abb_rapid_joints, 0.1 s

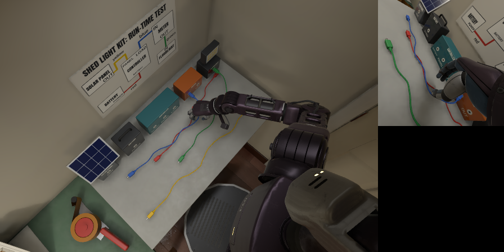R joints -25 42 4 103 50 -37 -16, 351 -324 82, 8 -1 -100, 95 29 8, 27, tips 12 20 104, 20 59 105, 6 59 105, -8 34 55, -18 33 49. Torso joints 880. Base. Camera 227 45 1075, 14 -30 -94, -91 -41 0
MoveAbsJ [-25.3,42.1,3.7,103.4,49.7,-36.5,-16.4], vmax, fine, tool0;
g_MoveTo 26.6;
Set_thumb [12.3,19.7,104.0];
Set_index [19.8,58.5,105.0];
Set_middle [5.7,59.2,105.2];
Set_ring [-8.0,34.2,55.1];
Set_little [-18.2,32.9,49.5];
Set_torso [879.5];
Set_base [0.0,0.0,0.0];

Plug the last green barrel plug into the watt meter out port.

MoveAbsJ [-25.9,35.8,5.5,105.0,49.4,-37.1,-11.8], vmax, fine, tool0;
Set_thumb [12.1,19.5,104.0];
Set_index [19.8,58.6,105.0];
Set_ring [-8.0,33.8,54.7];
Set_little [-18.0,33.0,49.2];
